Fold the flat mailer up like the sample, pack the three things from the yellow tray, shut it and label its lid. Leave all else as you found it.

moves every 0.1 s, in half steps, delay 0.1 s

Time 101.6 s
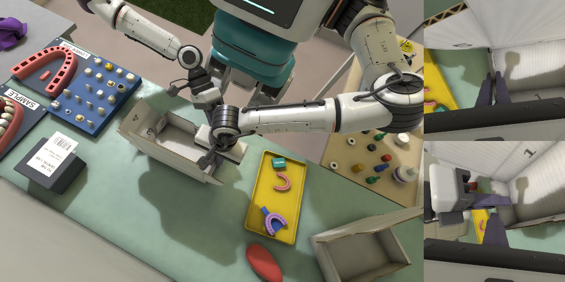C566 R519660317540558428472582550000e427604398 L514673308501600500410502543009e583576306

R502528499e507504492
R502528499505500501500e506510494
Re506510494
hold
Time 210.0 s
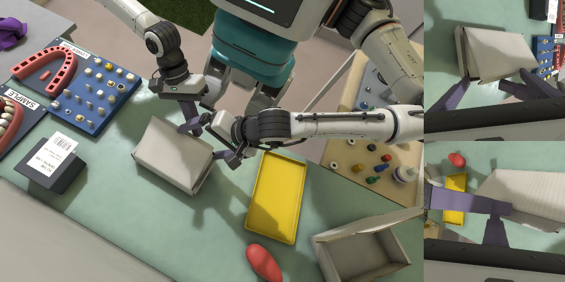C566 R499652322533584457419549533000e423587403 L500652316449583521423445532126e608584305

R489516477 L502530499500500496500
R494522490 L500536500497502488500
R499528498 L498540501494502478500
R499530503 L498544501492502475500
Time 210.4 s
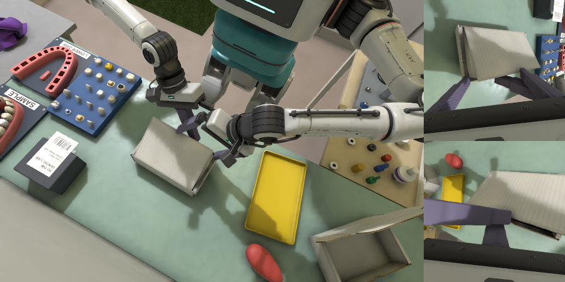C566 R498657320533584457419549533000e424590402 L499654317457589517418454535127e602581304

R502526508 L498542501491502477500
R504510528 L498538501493502481500
R499494547 L500536500494502482500
R469482558 L500534500491500477500
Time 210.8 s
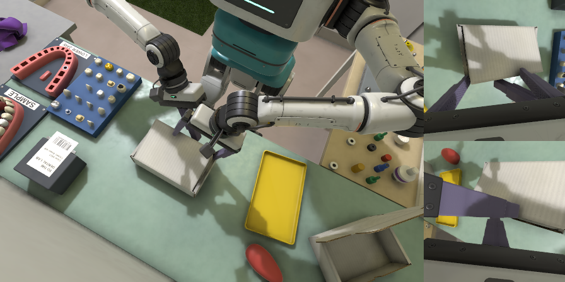C566 R499659326533584457419549533000e422591405 L498657317473596511412471538127e589577305

R438480561 L500534500488500472500
R422478564 L500530500490500476500
R421478562e474486610 L502524499493500481500
R422478561 L503520498493500483500e457496513
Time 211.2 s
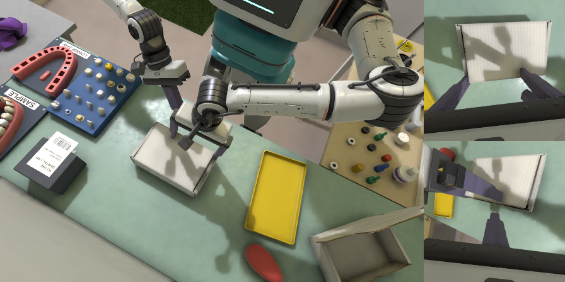C566 R484654340533584456419549533000e415589428 L497660318492600503409492540127e575575309

R429480557 L503518498493500483500
R457488537 L502516499493500481500
R485498511 L500514500493500481500
L502512499495500487500
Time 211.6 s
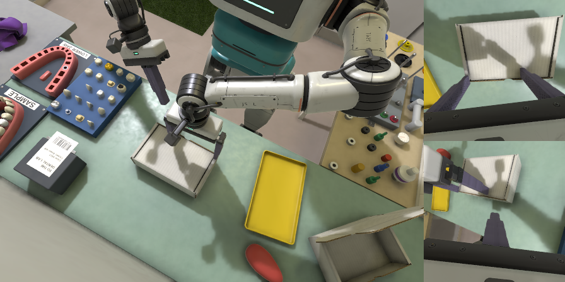C566 R474651348533584456419549533000e414588442 L497662317506600497408506540127e565574313

hold
hold
hold
hold
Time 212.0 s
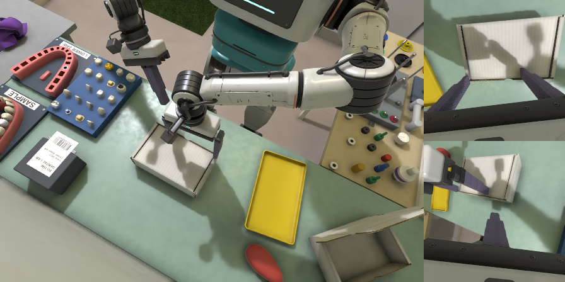C566 R474651348533584457419549533000e414588442 L497662317506600497408507540127e565574313

hold
R497502499
R496502498
hold
hold
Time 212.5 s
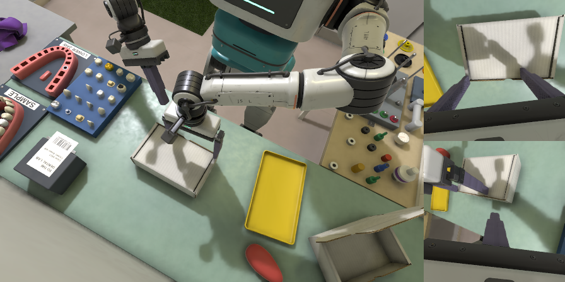C566 R474651348533584457419549533000e414588442 L497662317506600497408507540127e565574313

R499502498
hold
R479502491499506498500 L505500497501502497500
R440502477494516494500 L506472494504504502500
R412502468489526493500 L513450479505504509500
R398502464486530492500 L524446458506506515500e568482481
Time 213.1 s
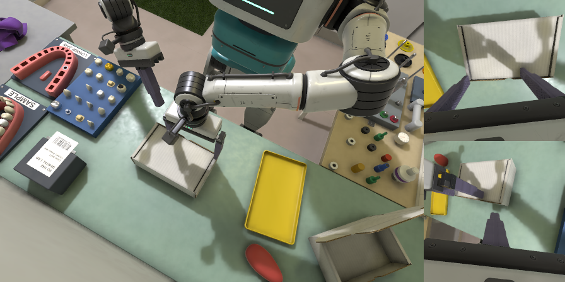C566 R465651344532582452424552538000e414590447 L498658316503600499409504541128e570572311

R395502462488532491500 L535460440508506518460e582494478
R395502462488532491500 L539474431510506517460e583506480
R404504466487532489500 L539482431509504516460e573510486
R418504471485534490500 L536484438505504513500e561514490
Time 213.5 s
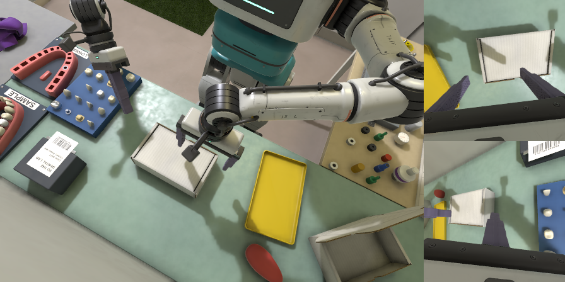C566 R443652337524574438438561549000e415592453 L505650303490599505411489545128e588572307

R433502476485536490500 L525488455503502510500e543514494
R444500479485536490500 L511496480502500503460e515504498
R449504483487536489540 L502500496500500500460
R454504485487534489540 L498500501500500500460
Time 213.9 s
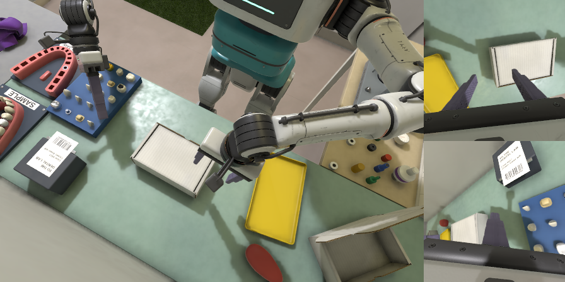C566 R429652332511565425457571556000e416593456 L510648296485598508413482546088e593573306

R460502486487534489540 L500500500500500500460
R465502488487536489540 L500502500500500500460
R468502489485536490529 L500500500500500500460
R470500488485534490500 L500500500500500500460
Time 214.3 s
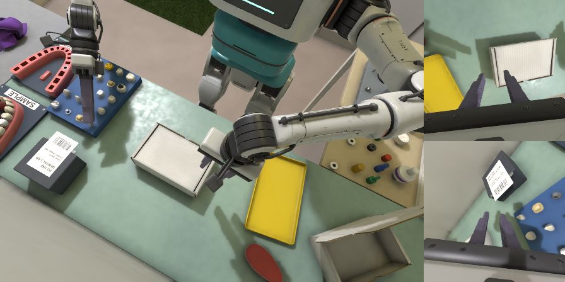C566 R420653329496557418478579557045e416596457 L510648296484598508413482546048e593574306

R472500488487534489500 L500500500500500500460
R473500490487536489500 L500502500500500500460
R477500492488532491500 L500502500500500500476
R484498493490522494500
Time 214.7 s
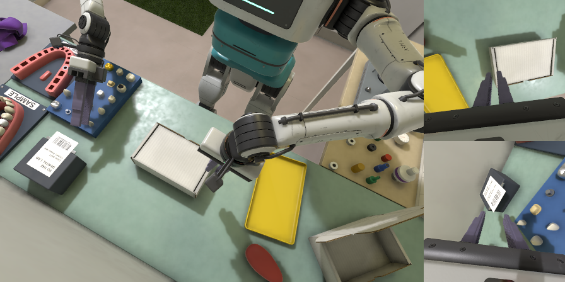C566 R414653327479550416498586552045e416601455 L510648296484598508413482546005e593574306

R492498493491516496500e505536497
R494498494493514495500e512562505
R491502496495514496500e517574506
R491500496495512496500e521572504
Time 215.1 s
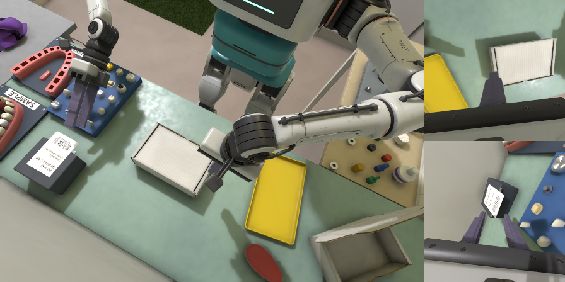C566 R412653325470546416508588546045e418612455 L510648296484598508413482546000e593574306

R494500497496510498500e522564501
R495500499497508499500e522558501
R496498498495508499500e525558499
R497496495495508499500e532566495
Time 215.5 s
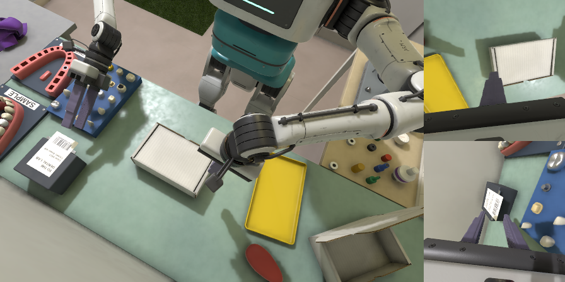C566 R411653325465545418513589543045e423625455 L510648296484598508413482546000e593574306

R495498496497508499500e540572493
R497496495497506499500e555588484
R502482483493506500500e589618462
R498486489493508500500e631636443
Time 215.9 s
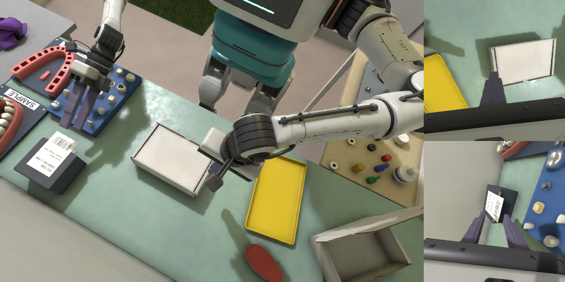C566 R410652324462543418516590540045e436645450 L510648296484598508413482546000e593574306

R486512512499510498500e645618443
R485522518503508498500e597566467
R493510508502504499500e534520487
Re505504497
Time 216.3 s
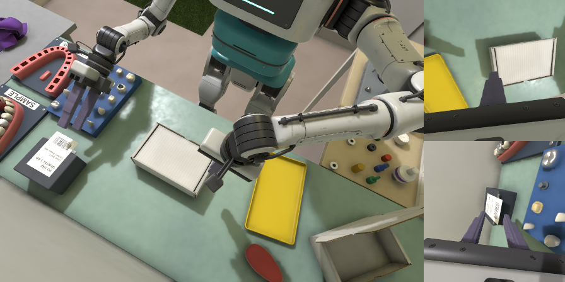C566 R409654325459543420519590538045e455660443 L510648296484598508413482546000e593574306

hold
R499498494
R491504484498494501500 L500498500
R486510476498488501500
